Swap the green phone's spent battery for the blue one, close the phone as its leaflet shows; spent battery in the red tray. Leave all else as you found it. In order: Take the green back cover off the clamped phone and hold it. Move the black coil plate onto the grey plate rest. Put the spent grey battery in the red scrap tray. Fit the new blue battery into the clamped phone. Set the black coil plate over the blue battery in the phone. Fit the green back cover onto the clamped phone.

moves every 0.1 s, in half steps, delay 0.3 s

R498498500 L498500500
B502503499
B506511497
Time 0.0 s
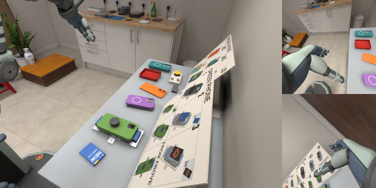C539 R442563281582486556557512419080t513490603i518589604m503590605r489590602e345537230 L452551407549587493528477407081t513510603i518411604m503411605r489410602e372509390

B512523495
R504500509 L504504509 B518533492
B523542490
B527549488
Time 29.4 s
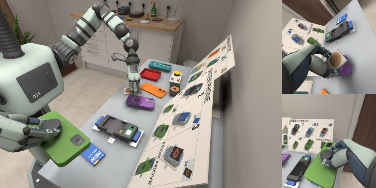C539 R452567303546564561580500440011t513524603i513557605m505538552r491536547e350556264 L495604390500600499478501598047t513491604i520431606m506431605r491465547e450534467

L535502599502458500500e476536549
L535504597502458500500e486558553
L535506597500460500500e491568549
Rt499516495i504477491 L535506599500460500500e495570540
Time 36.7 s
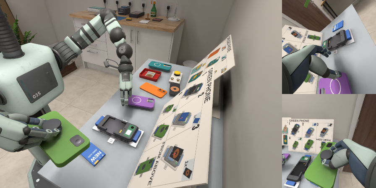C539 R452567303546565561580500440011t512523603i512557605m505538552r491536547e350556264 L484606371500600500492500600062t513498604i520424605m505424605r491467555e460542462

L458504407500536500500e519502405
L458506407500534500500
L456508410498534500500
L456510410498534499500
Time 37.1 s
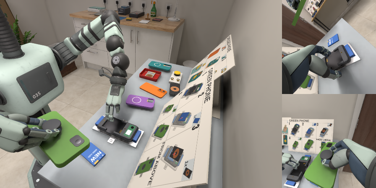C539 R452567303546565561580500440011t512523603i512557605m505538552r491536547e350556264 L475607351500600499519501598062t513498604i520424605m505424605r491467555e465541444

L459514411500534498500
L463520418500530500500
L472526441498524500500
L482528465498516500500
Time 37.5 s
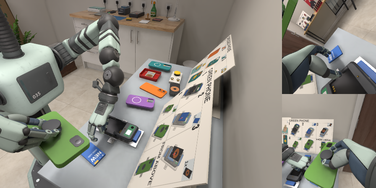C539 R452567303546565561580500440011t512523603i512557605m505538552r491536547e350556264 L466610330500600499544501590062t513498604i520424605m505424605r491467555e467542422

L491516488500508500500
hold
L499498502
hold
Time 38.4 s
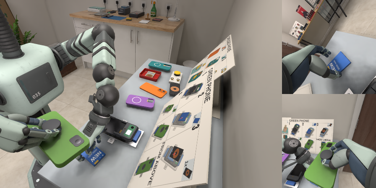C539 R452567303546564561580500440011t512523603i512557605m505538552r491536547e350556264 L460615318499600500558501581062t513498604i520424605m505424605r491467555e464547404

L499510502
L499510502
L499510504
L499510504
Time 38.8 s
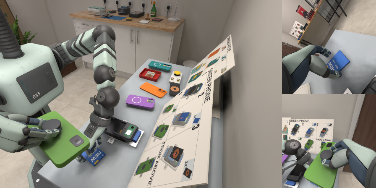C539 R452567303546564561580500440011t512523603i512557605m505538552r491536547e350556264 L461618318500600499558501581062t513498604i520424605m505424605r491467555e465548404

L499510502
L500510502
L500508502
L499508502
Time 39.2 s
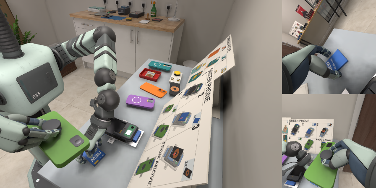C539 R452567303546564561580500440011t512523603i512557605m505538552r491536547e350556264 L461620318500600499558501581062t513498604i520424605m505424605r491467555e465549404

L499498502t499500500
hold
hold
hold
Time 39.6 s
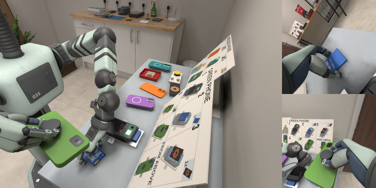C539 R452567303546564561580500440011t512523603i512557605m505538552r491536547e350556264 L461622318500600499558501581062t513499604i520424605m505424605r491467555e465550403

hold
hold
L499500502500500502500t500497500i500503500m500503500
Lt500493500i500507500m500506500
Lt500490500i500510500m500509500
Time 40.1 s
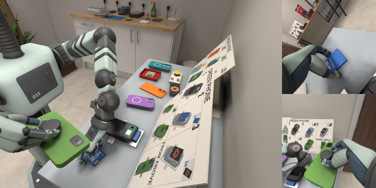C539 R452567303546564561580500440011t512523603i512557605m505538552r491536547e350556264 L461621318500600499558501581062t512498604i520424605m505424605r491467555e465549403

L497500503t500487500i500511500m500511500
Lt500488500i500499500m500511500
L499500502t501498500i499500500m500500499
Lt501493500i499503500m500501499r500499499
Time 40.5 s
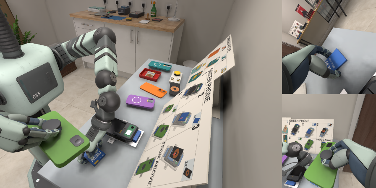C539 R452567303546565561580500440011t512523603i512557605m505538552r491536547e350556264 L461621318499600499558501581054t512495604i520429605m505429605r491467555e465550403

L499498502t501487499i499507499m500504498r500500498
L499488502t501484499i500508499m500508499r500500497
L499476502
L499464504t501484499i500508500m500508499r500500498
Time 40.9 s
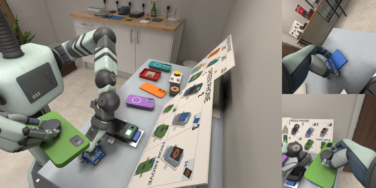C539 R452567303546564561580500440011t512523603i512557605m505538552r491536547e350556264 L461621318499600499558501581049t512493604i520431605m505431605r491466555e465550403

L499460504i499508499r500500498
L499474502r500500498
hold
Lr500499498
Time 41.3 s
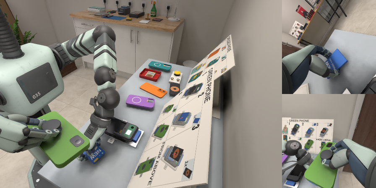C539 R452567303546564561580500440011t512523603i512557605m505538552r491536547e350556264 L461617318499600499558501581047t512492605i520432605m506432605r491466552e465547404

hold
hold
Lt501484498r500499498
L499498504
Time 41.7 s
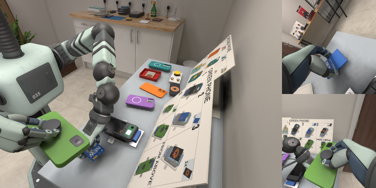C539 R452567303546564561580500440011t512523603i512557605m505538552r491536547e350556264 L461614318499600499558501581047t512492605i520433605m506432605r491466550e464546405

L499498506
hold
hold
hold
L509484521500496500500
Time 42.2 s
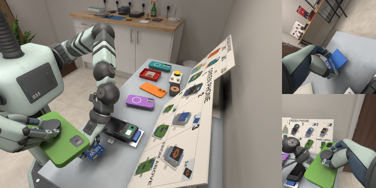C539 R452567303546564561580500440011t512523603i512557605m505538552r491536547e350556264 L461614319499600499558501581047t512492605i520433605m506432605r491465547e464546405

L522470540500492500500
L535468562498488500500
L545476578500484500500
L551486587500482500500
Rt502516496 L548494583500484498500e509498576
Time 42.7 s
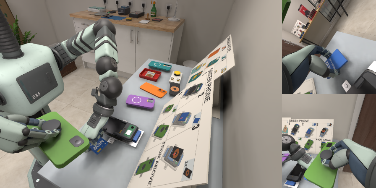C539 R452567303546564561580500440011t512523603i513557605m505538552r491536547e350556264 L464610324499600499555501584047t512492605i520433605m506432605r491465547e464544409

L535510564500486498500
L522518540500490500500
L510514518
hold
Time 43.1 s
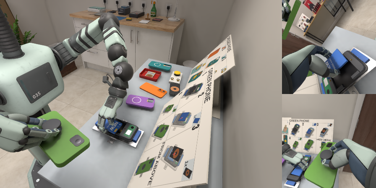C539 R452567303546564561580500440011t513523603i513557605m505538552r491536547e350556264 L475608341500600498544502590047t512492605i520433605m506432605r491465547e467541427

hold
L499498502
hold
L499502502501500498500
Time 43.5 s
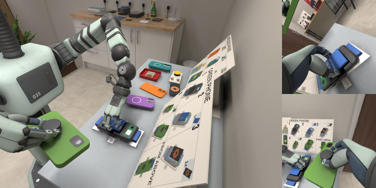C539 R452567303546564561580500440011t513523603i513557605m505538552r491536546e350556264 L477611344500600499541501591047t512492605i520433605m506432605r491465547e468542431

L499506502
L499508502
L499510502
L499510502
L499510502
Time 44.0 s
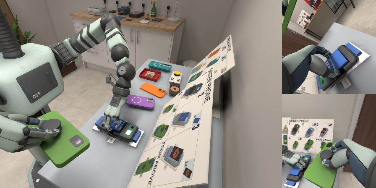C539 R452567303546564561580500440011t513523603i513557605m505538552r491536546e350556264 L477612345501600499541500591047t512492605i520433605m506432605r491465547e467542431

L499510502
L499508502
hold
hold
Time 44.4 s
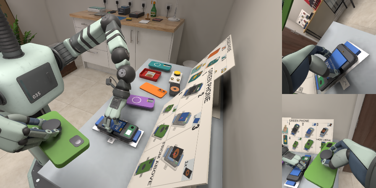C539 R452567303546564561580500440011t513523603i513557605m505538552r491536546e350556264 L477614344501600499541500591047t512492604i520432605m506432605r491465547e468543430

hold
L500498502
hold
hold
hold
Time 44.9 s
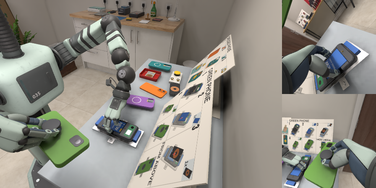C539 R452567303546564561580500440011t513523603i513557605m505538552r491536546e350556264 L477615344501600499541500591047t512492604i520433605m506432605r491465547e468543430

L497500503t501486499i500506500m499507499r500499499
Lt500494500i500503500m500503500
Lt501500500i500499500m501500500r500501500
Lt500501500m500499500r500501501
Li500499500m500499500
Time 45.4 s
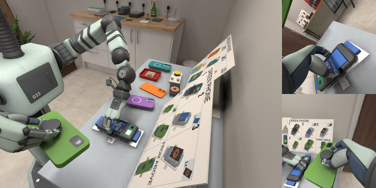C539 R452567303546564561580500440011t513523603i513557605m505538552r491536546e350556264 L477615344501600499541500591047t512492604i520433605m506432605r491464547e468543430

Lt500501500i500499500m500499500
Lt500502500i500498500m500498500
Rt500516495 Lt500505500i500494500m500492500r500500501
Lt500508500i500492500m500489500r500501504
Lt500506500m500489500r500501505
Lt500501500m500491499r500501505
Lm500498500r500500504
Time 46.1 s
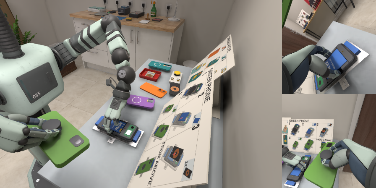C539 R452567303546564561580500440011t513523603i513557605m505538552r491536546e350556264 L477615344501600499541500591054t512496604i520429605m506429605r491465548e468543430

Lm500503500r500500503
L504482507500496500500
L512462516500492500500
L535464537498476500500
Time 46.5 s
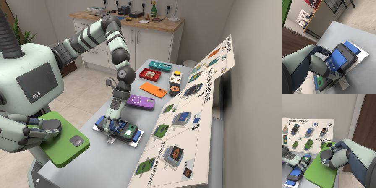C539 R452567303546564561580500440011t513523603i513557605m505538552r491536547e350556264 L477615344501600499541500591068t512501604i520423605m506418605r491466553e468543430

L562478562498458500500
L575488575500448500500
L580490578500446500500
L579490576500446500500
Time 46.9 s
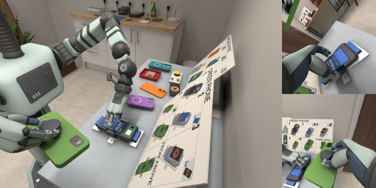C539 R452567302546564561580500440011t513523603i513557605m505538552r491536547e350556264 L481609348501600499533501594065t512500604i520423605m506422605r491466555e467541435

L577490576500446500500e493510549
L577492576498446500500
L579496576498446500500
L579498576500446500500
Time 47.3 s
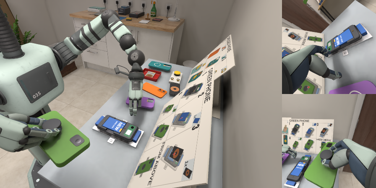C539 R452567303546565561580500440011t513523603i513557605m505538552r491536547e350556264 L498607364501600499493501600065t512500604i520423605m506422605r491466555e464541449

L577498576500446500500
L577502576500446498500
L577506576500446498500
L577508575500446500500
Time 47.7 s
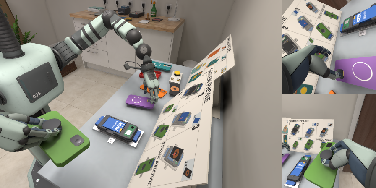C539 R452567303546565561580500440011t513523603i513557605m505538552r491536547e350556264 L516606380500600499454501589065t512500604i520423605m506422605r491466555e463543457

L577508575500448500500
L577508575500448500500e517518484
L577510575500450498500
L561518560500458498500
